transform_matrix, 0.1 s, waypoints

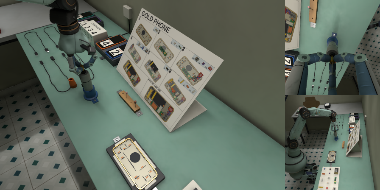R 531 2 149, 0 1 -100, -62 78 0, 9, tips 0 -14 133, 11 6 133, -10 6 133. Base. Camera 123 -350 561, 64 19 -75, 29 -96 1
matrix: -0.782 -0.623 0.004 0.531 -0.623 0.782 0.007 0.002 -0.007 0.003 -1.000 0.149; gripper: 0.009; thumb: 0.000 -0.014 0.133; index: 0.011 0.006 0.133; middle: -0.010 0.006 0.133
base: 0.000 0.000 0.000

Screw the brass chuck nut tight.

matrix: -1.000 0.019 0.001 0.531 0.019 1.000 0.001 0.001 -0.001 0.001 -1.000 0.148; gripper: 0.000; thumb: 0.000 -0.005 0.127; index: 0.001 0.001 0.124; middle: -0.001 0.000 0.125
